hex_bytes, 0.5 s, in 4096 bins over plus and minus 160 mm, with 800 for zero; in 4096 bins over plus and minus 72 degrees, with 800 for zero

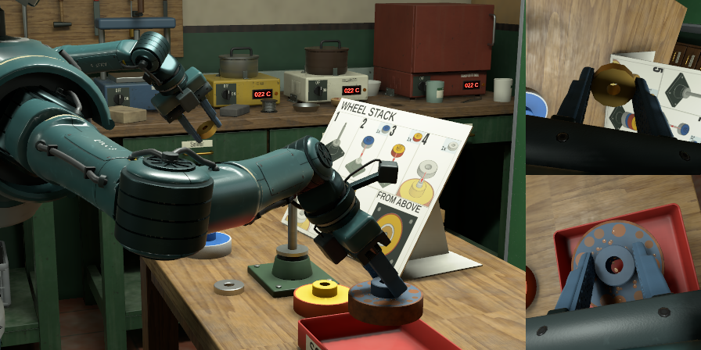R 167 390 1081, 57 80 20, 33 1 -94, 40. L -116 295 1724, 47 79 39, 77 -59 26, 40. Base. Camera 513, 0 22 98, 100 0 0

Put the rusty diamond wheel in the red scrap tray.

7FE81E818800800800BB2800800800800800800FEF800800800
